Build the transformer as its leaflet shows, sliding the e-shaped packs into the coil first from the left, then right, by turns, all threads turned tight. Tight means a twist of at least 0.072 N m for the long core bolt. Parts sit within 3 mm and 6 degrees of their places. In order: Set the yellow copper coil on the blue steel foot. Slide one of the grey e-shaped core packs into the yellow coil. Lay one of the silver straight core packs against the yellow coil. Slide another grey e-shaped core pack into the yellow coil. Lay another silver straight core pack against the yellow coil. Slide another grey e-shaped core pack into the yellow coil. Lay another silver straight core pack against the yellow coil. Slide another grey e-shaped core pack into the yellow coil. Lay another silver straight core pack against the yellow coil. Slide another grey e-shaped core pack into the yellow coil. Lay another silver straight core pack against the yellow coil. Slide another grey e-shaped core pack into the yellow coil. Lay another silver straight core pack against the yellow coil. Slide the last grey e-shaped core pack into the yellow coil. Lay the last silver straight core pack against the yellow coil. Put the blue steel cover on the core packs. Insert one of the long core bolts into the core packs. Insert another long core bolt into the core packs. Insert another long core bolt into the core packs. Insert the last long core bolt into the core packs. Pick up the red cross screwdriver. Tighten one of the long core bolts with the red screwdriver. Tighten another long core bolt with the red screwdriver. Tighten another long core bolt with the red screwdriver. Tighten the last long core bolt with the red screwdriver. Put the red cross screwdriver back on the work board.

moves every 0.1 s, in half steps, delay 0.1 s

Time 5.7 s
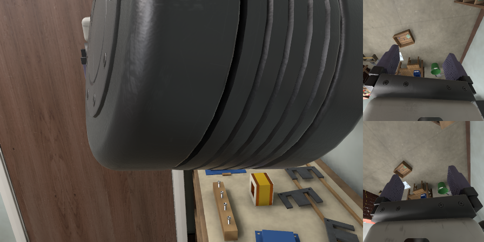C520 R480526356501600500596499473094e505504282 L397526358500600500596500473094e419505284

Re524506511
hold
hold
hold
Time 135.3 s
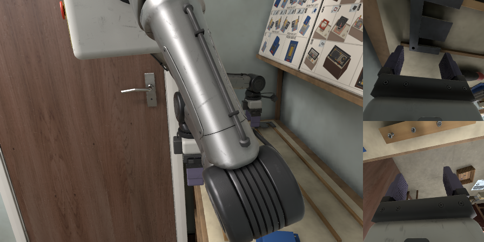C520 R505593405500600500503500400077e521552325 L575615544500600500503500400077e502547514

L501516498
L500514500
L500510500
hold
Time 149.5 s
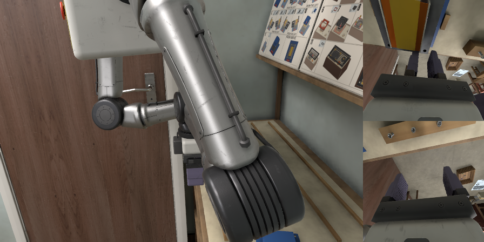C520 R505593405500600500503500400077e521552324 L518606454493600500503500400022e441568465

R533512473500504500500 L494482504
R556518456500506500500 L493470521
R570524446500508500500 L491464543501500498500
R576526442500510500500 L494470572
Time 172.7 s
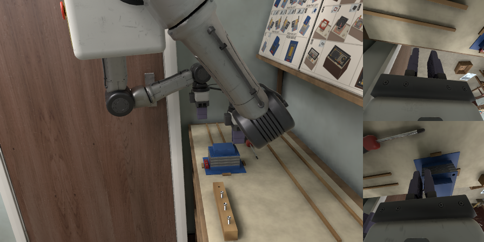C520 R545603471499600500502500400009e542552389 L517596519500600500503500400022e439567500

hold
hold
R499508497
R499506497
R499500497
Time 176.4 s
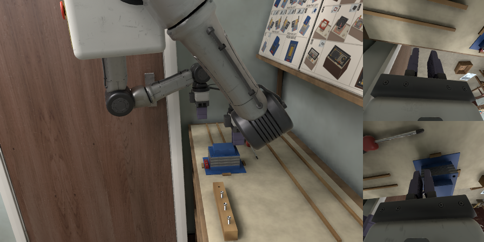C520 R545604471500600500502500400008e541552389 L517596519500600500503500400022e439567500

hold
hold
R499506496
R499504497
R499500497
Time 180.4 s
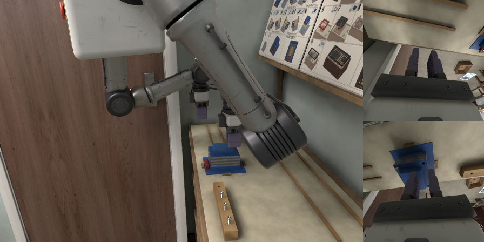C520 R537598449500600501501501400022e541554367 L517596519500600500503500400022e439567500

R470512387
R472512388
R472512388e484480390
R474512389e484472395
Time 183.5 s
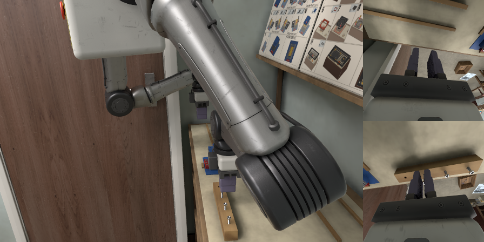C520 R526604407500600500502500400008e533547326 L517596519500600500503500400022e439567500

R512458532
R525466562
R535478587
R538484603
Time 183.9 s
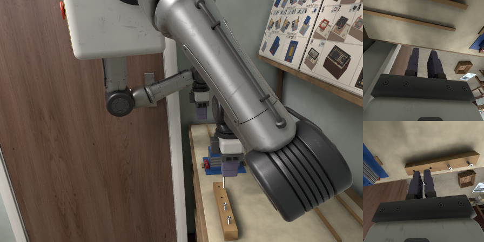C520 R530596416500600500501500400008e538550337 L517596519500600500503500400022e439567500

R542486604
R540486603e531508604
R540486601
R539486599
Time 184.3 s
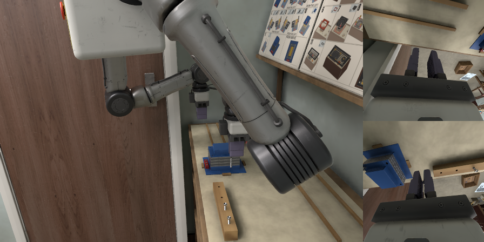C520 R538594437500600500501500400008e544552359 L517596519500600500503500400022e439567500

R536490591
R524500564
R513510534
R505514510
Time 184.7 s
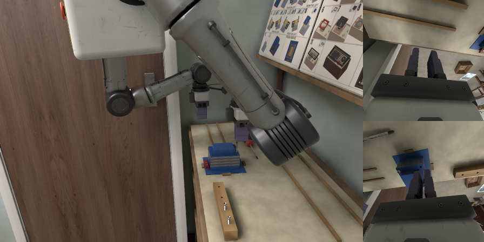C520 R544593454500600500501500400008e546552372 L517596519500600500503500400022e439567500

R502514501
hold
hold
hold
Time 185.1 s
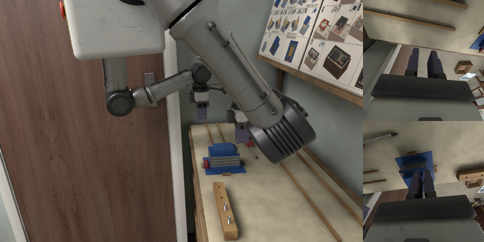C520 R545595454500600500501500400008e545552373 L517596519500600500503500400022e439567500

R498502499
R498504499
R498508499
R500508500
R500508500
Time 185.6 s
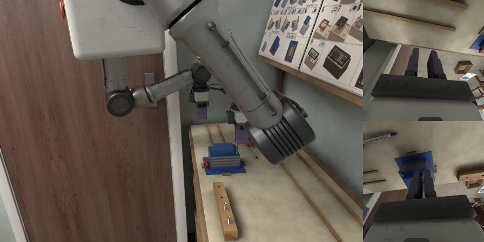C520 R545596454500600500501500400008e545552372 L517596519500600500503500400022e439567500

R499506502
hold
hold
hold
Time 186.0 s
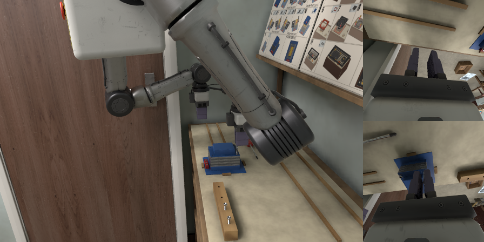C520 R545597454500600500501500400008e544552373 L517596519500600500503500400022e439567500

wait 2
R502502501
R502506501
R500514500
R498520499
R501522498
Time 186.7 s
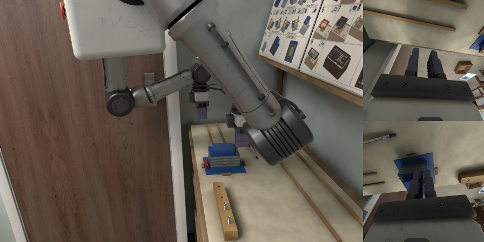C520 R545599454500600500502500400008e544553373 L517596519500600500503500400022e439567500

R501522498
R500520500
R500518500
R500514500
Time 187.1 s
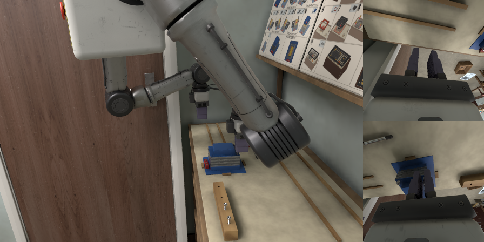C520 R545604454500600500501500400008e543554373 L517596519500600500503500400022e439567500

R500508500
R500504500
hold
hold
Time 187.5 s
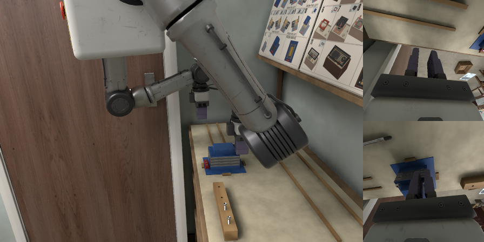C520 R545605454500600500501500400008e542554373 L517596519500600500503500400022e439567500

hold
R500500500500500500507
hold
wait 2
R502494501
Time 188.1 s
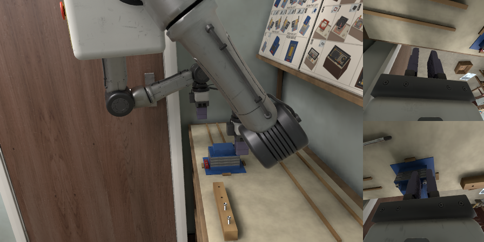C520 R545605454500600500501500400015e542554373 L517596519500600500503500400022e439567500

R503482499e511492500
R500466489498490499507e519486490
R492448474500474500500e526480475
R482450455500456500500
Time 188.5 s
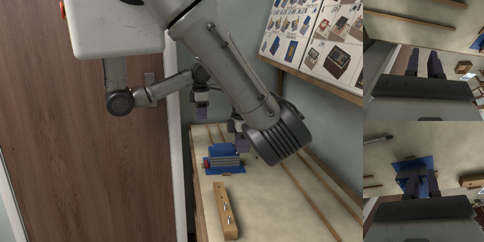C520 R545600453500600500506500400022e546551370 L517596519500600500503500400022e439567500

R477468439500442500500
R477488445499448502500
R487496470499472502500
R496498494500492500500
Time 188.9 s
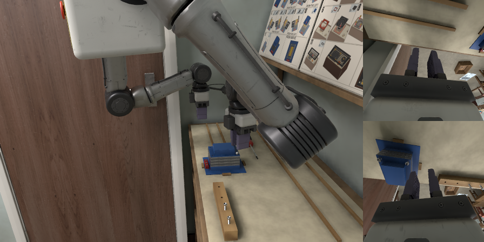C520 R540594442500600500540500409022e549548361 L517596519500600500503500400022e439567500

hold
hold
hold
R500498506500498500500e492508506
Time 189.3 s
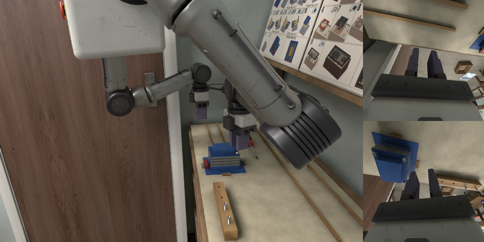C520 R540594442500600500541500409022e549548361 L517596519500600500503500400022e439567500

R498494516503496499500e475522510
R496492524508494496500e455536514
R495492526508494496500e435548515
R500492517e420552516
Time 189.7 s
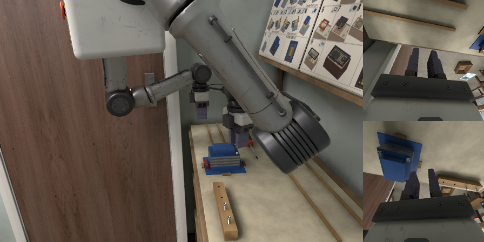C520 R540592446501600503545502410022e541555363 L517596519500600500503500400022e439567500

R504496506501500498500e409552517
R505502493498502499500e406546513
R502508482496504501500e409538510
R500512475495506502500e423528507
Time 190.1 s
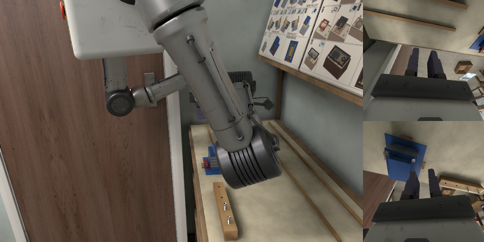C520 R540592446501600504544503410022e522564366 L517596519500600500503500400022e439567500

R500512477495506502500e444520503
R499506485496502501500e469510504
hold
R500500500
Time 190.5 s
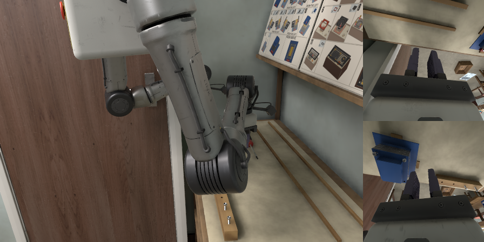C520 R540594442500600500542500409022e514567367 L517596519500600500503500400022e439567500

hold
hold
R487502470500472500500
R475504440499444502500
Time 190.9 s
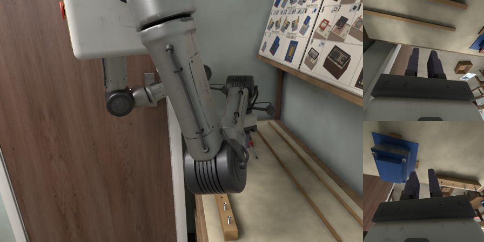C520 R539594441500600500548500412022e515566364 L517596520500600500503500400022e439567500

R468506423497430501500
R467506425500428500500
R468506429500426500500
R469506427499428502500
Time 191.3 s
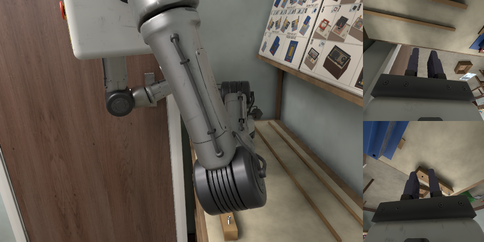C520 R533595425500600500586500448022e520562345 L517596519500600500503500400022e439567500

R471506426499428502500
R469506427500428500500
R469510427500428500500
R468518429500430500500
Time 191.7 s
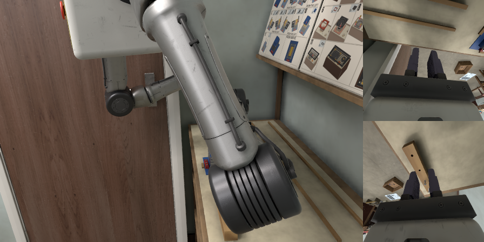C520 R526596409500600500600500498022e524553328 L517596519500600500503500400022e439567500

R472534435499434502500
R475546444499444502500
R485544465500466500500
R493530485500484500500
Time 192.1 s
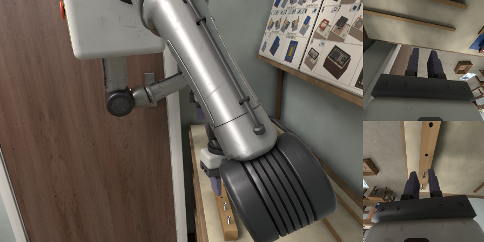C520 R521605398500600500593500536022e525546318 L517596519500600500503500400022e439567500

R499516497
hold
hold
hold
R502504501
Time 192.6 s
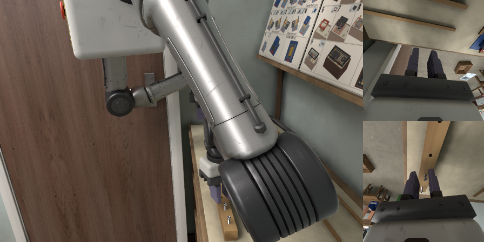C520 R521607397500600499592500539022e525545317 L517596519500600500503500400022e439567500

R502510501
R502514501
R502512501
hold
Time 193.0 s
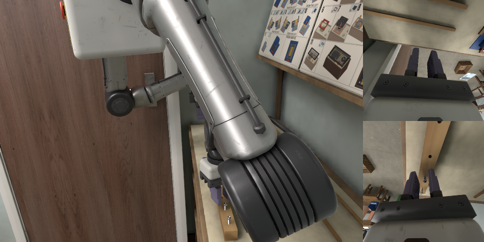C520 R521609398500600499592500538022e525546318 L517596519500600500503500400022e439567500

R500502500
R500502500500500500485
hold
R500500500
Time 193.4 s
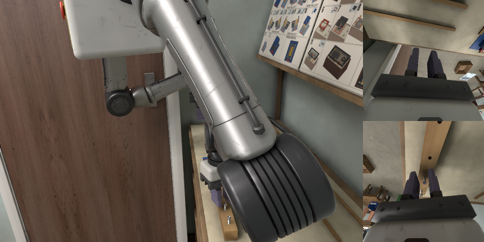C520 R521609398500600499592500538022e525546318 L517596519500600500503500400022e439567500

hold
hold
hold
hold
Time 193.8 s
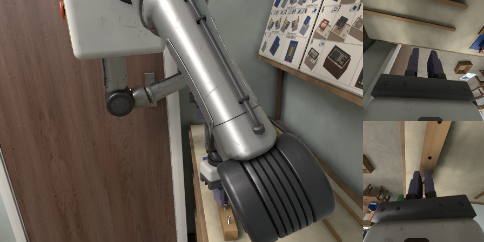C520 R522609398500600499592500538008e525546318 L517596519500600500503500400022e439567500

hold
R500498500
R500490500
R500480500
R500466500
R501456503
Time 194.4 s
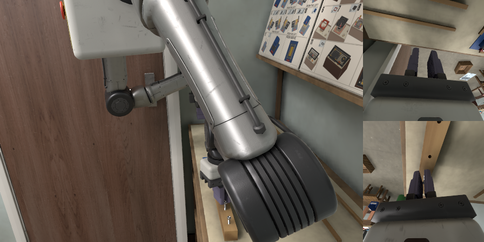C520 R521606398500600499592500538008e526545317 L517596519500600500503500400022e439567500

R501448515
R500448536
R499456570
R497468597
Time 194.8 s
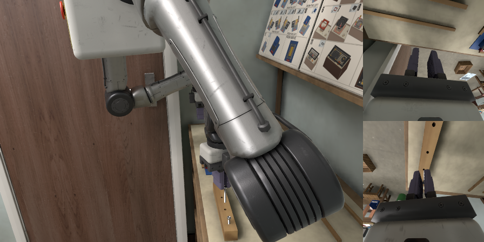C520 R521596402500600499592500538008e528548324 L517596519500600500503500400022e439567500

R496478613
R497482616
R495482615
R498482614
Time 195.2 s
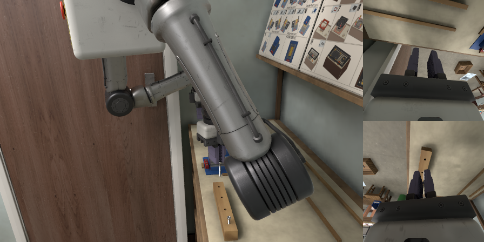C520 R521591426500600499592500538008e531558349 L517596519500600500503500400022e439567500

R497484616
R497484616
R498486614
R498490612
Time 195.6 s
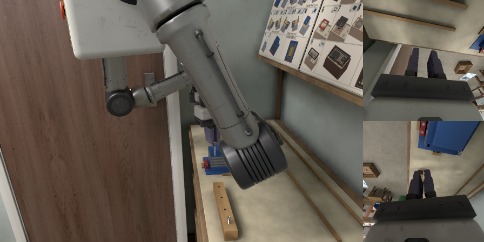C520 R520588450500600499592501538008e531560375 L517596519500600500503500400022e439567500

R497504605
R496518594
R499530563
R499536532
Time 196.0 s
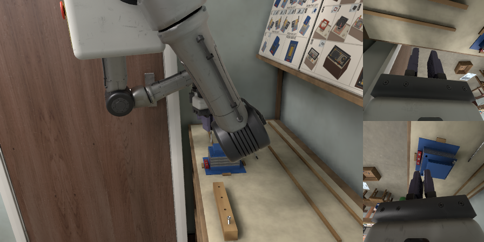C520 R520589471500600499592501538008e529558392 L517596519500600500503500400022e439567500

R499530508
R500520500
hold
hold
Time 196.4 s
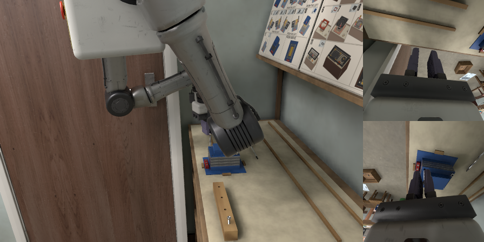C520 R520595473500600499592501538008e528558393 L517596519500600500503500400022e439567500

hold
R498502499
R498504499
R500508500
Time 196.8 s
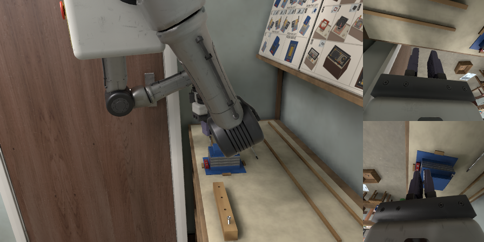C520 R519595473500600499592500538008e528559393 L517596519500600500503500400022e439567500

R500510500
R500508500
R500506500
hold
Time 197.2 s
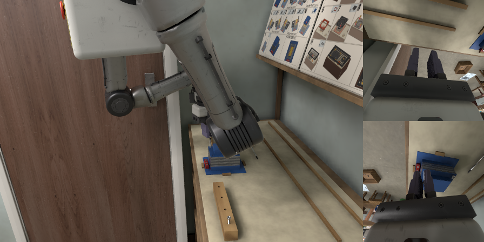C520 R519597473500600499592500538008e528559393 L517596519500600500503500400022e439567500

hold
hold
R500504500
R500508500
R500514500
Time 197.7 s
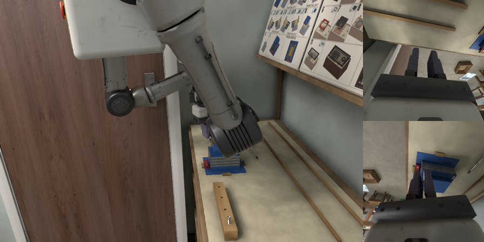C520 R519598473500600500592500538008e527559393 L517596519500600500503500400022e439567500

R500518500
R500522500
R500522500
R500520500
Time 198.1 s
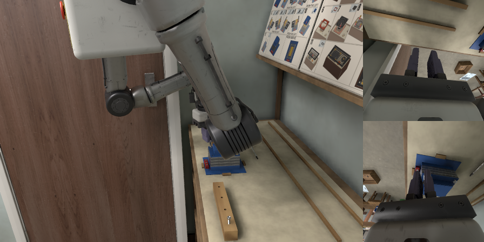C520 R520602473500600499592500538008e527559392 L517596519500600500503500400022e439567500

R500516500
R500512500
R500508500
hold
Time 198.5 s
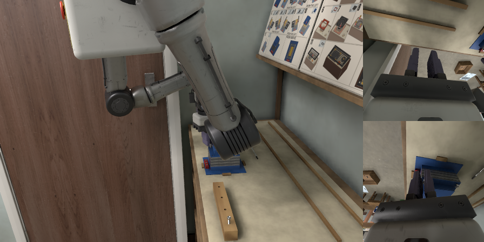C520 R519605473500600499592501538009e526560392 L517596519500600500503500400022e439567500

hold
R500500500
hold
R500500500500500500507
R500500500
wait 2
